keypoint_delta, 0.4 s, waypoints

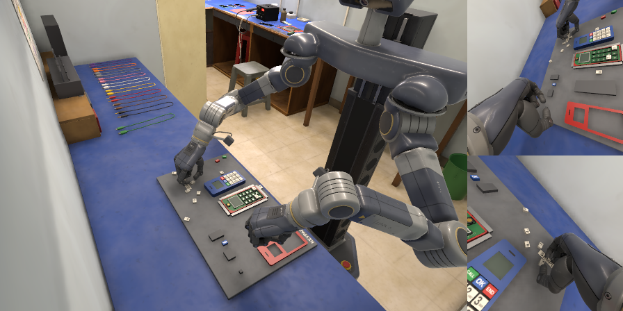R -115 655 695, 0 100 0, -68 0 -73, 7, tips 18 31 107, 18 63 108, 6 43 74, -10 40 66, -21 39 60. L 99 569 408, 0 100 0, 95 0 -30, 4, tips 18 -33 107, 18 -61 108, 7 -44 74, -10 -40 66, -21 -39 60. Base. Camera 673, 3 61 79, 100 -4 0

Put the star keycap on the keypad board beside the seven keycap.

R501506499502501504496501497t500500500i500500500m500500500r500500500l500500500 L500500500495501501504501499t500500500i500500500m500500500r500500500l500500500 B500500500
